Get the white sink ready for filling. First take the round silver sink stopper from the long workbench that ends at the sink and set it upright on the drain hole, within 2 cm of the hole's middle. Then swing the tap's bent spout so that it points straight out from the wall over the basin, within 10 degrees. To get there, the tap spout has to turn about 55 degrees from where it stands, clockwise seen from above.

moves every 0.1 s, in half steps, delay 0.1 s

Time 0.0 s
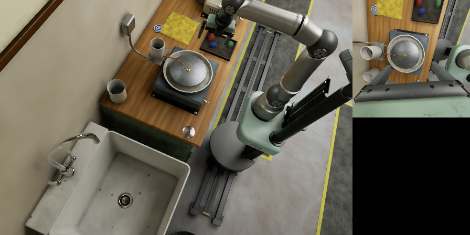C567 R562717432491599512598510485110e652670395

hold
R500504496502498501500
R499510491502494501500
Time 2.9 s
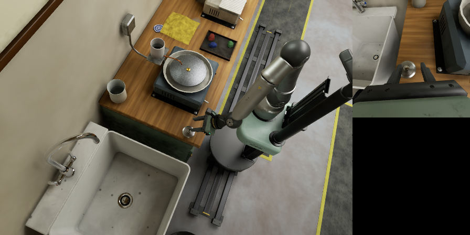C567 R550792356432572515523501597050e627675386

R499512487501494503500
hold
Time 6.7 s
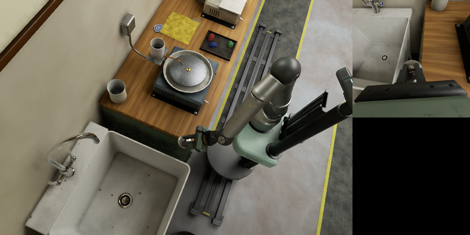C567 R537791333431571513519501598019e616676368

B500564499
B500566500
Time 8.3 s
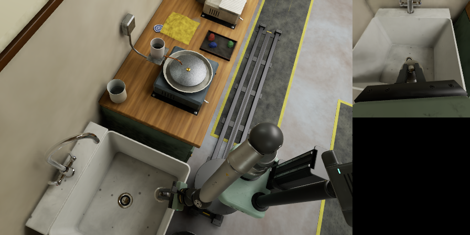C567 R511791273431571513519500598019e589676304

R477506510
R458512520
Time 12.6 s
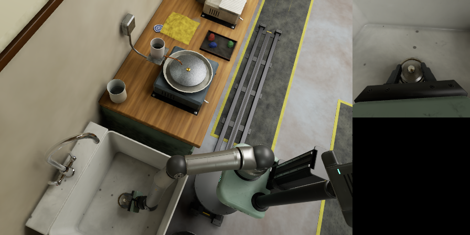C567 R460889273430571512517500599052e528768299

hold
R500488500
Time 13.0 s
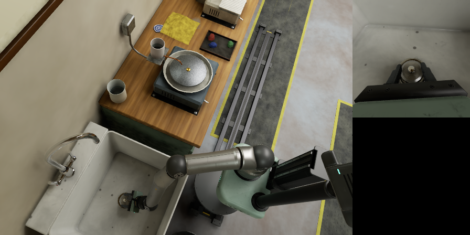C567 R460887273430571512517500599052e528767299

R505430504
R505412510e505418521
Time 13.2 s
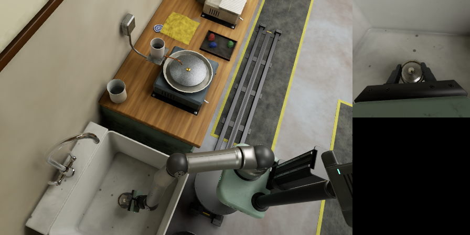C567 R461881273430571512517500599052e528762300

R507404516e509412525
R506400522500502500500e517406524
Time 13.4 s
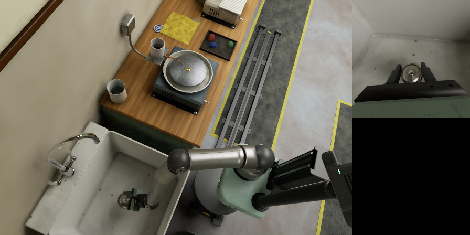C567 R461870274430570512517500599052e529753302

R507402526
R505402530500502500500
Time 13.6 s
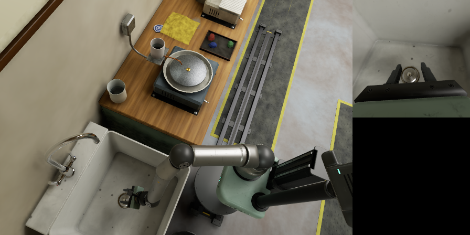C567 R462859277430570512518500598052e531742305

R507402533
R505402532501502498500
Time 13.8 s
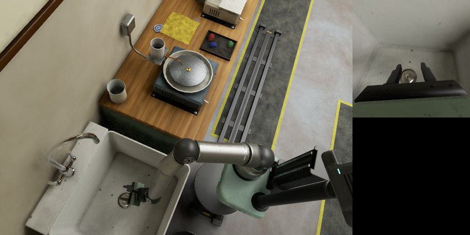C567 R463848280430570513518500598052e534732307

R502404533
R499406534500504500500
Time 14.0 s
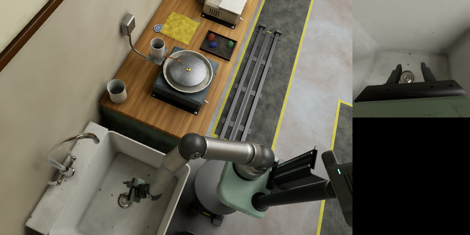C567 R463838284431571513519500598052e538722309

R498406538500502500508
R494404538501500503500
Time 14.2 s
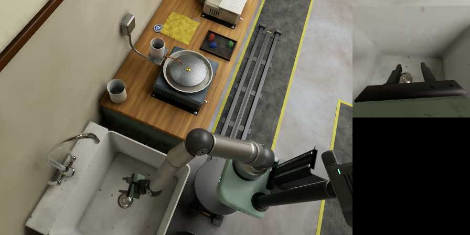C567 R463827288431571514520500598052e543713311

R491404539502498507500
R489406539502496507500
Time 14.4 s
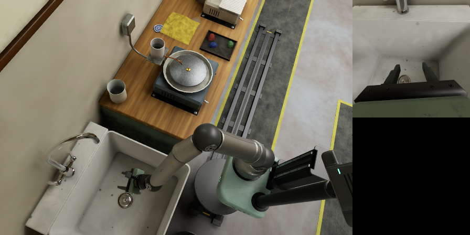C567 R463816292429569514520500598060e549705313

R486406542501496509500
R483406543501496509500
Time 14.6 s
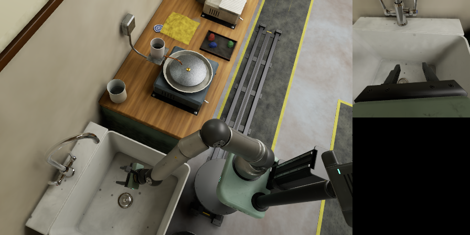C567 R461806296427567513518500598060e555699315

R482408545502496507500
R481406544502496507500
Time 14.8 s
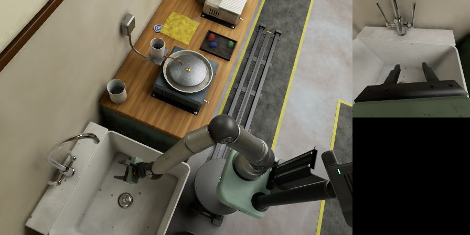C567 R459796301425565512516500599060e560693317

R481408542501496509500
R481408544501494509500
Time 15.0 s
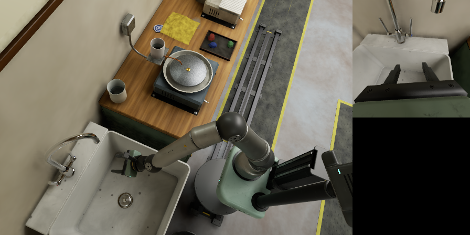C567 R457785306423563511515500599060e566689317

R480408546501494509500
R479408543501496509500
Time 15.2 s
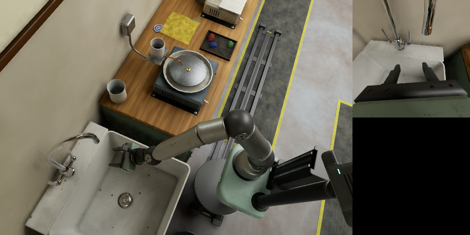C567 R455775311420560510512501599060e571685318

R479410543501496509500
R482416540502496507500
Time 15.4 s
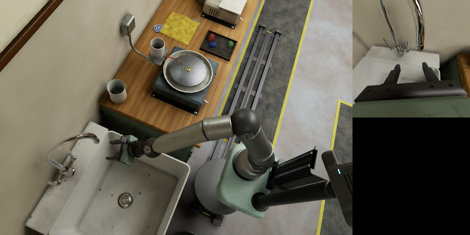C567 R453765316418557509511501599060e575683318

R484430537502496507500
R487452523e511494472
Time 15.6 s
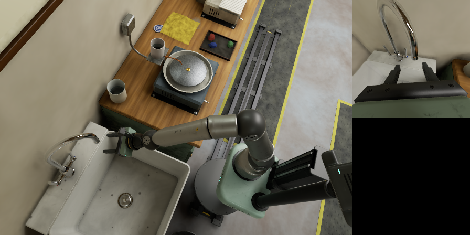C567 R451756320417555508509500600060e579681316

R493468517501500503500e505496461
R496480500e505498472
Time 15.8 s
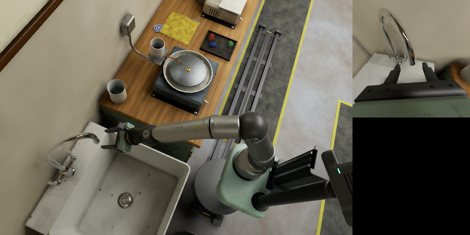C567 R450752323416554507509501600060e580680314

R499494502e501500492
R499502504500500500500e500502500
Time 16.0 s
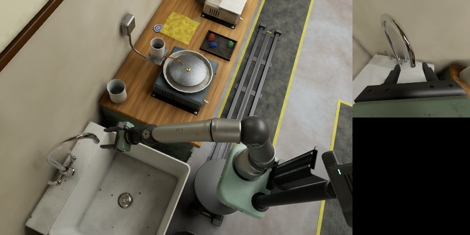C567 R450750323416553507508500600060e580680310

R500500500
hold
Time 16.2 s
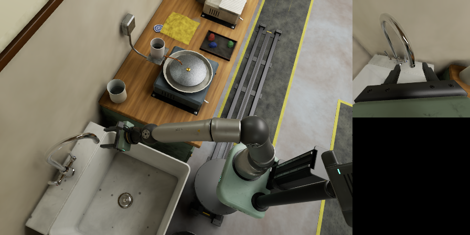C567 R450750323416553507508500600060e580680310

hold
R493506502
R482512502
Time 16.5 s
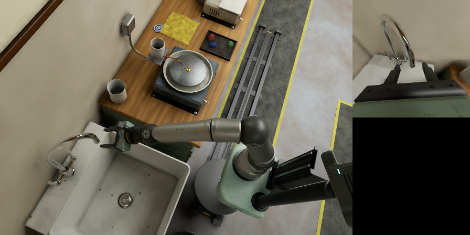C567 R450750323416553507508500600060e580680310

R467520502500498500500
R454524501500496500500
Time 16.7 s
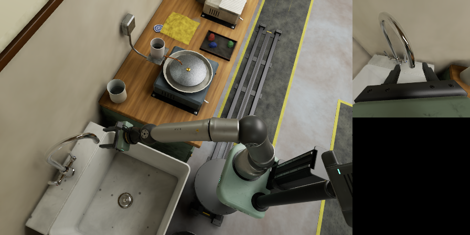C567 R448752323416553507509500600060e579681311

R448530506500496500500
R452528503
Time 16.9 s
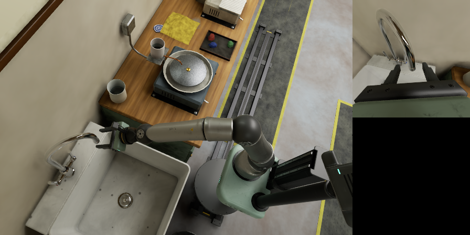C567 R443754324416553506507500600060e574684313

R464520503499498502500
R477512499
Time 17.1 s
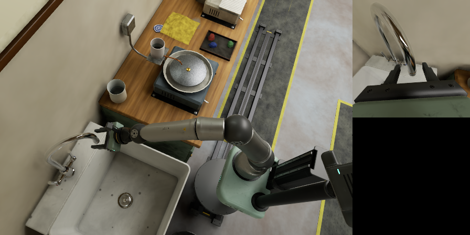C567 R438758324416553505506500600060e568687314

R490504505
hold
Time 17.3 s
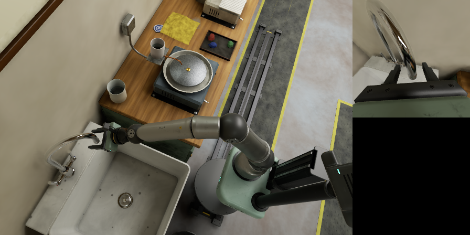C567 R435759324415553504505500600060e566689316

hold
R500500500500500500460
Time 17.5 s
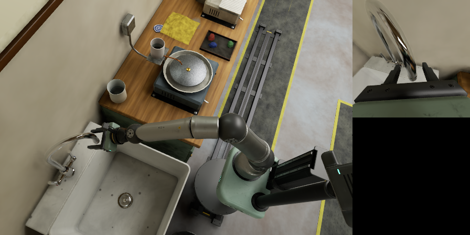C567 R435759324415553504505500600060e566689316

R500500500500500500460
R500500500500500500466
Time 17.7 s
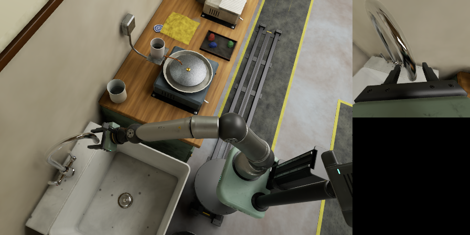C567 R435759324415553504505500600051e566689317

hold
hold
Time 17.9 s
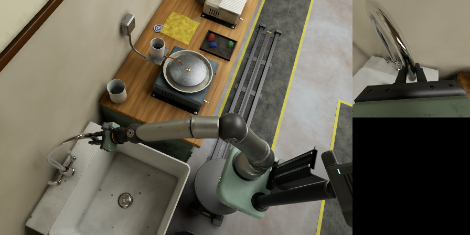C567 R435759324415553504505500600023e566689316

R499500497500500500493
R501500498500500500504
R504500491
R508500484500502500500
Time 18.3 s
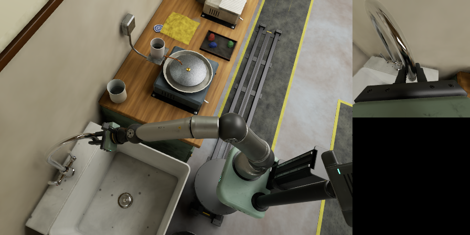C567 R435759324415553505505500600023e566689317

R516500470500504500500
R519500458500502500500e512490468
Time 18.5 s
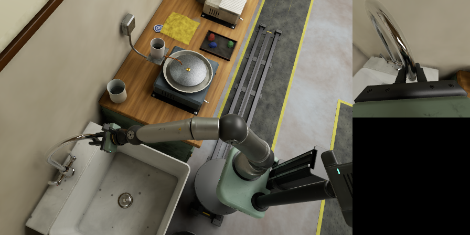C567 R435759323415553507508500600023e566689315

R520500448501502498500e514492454
R520500439501504498500e515492456
